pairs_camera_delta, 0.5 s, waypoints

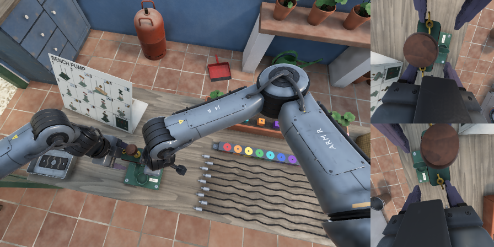R -125 147 655, -27 30 91, 19 -91 36, 64. L -230 128 661, 27 39 88, -19 92 -35, 64. Base. Camera 881, 0 -36 -93

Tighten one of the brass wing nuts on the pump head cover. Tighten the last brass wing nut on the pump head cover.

R: position x=-17 y=+31 z=-12 rotation rx=+0.0 ry=+0.0 rz=-0.1 | L: position x=-17 y=+31 z=-13 rotation rx=-0.1 ry=+0.0 rz=+0.0 | base forward=+0 left=+0 turn_left=+0.0
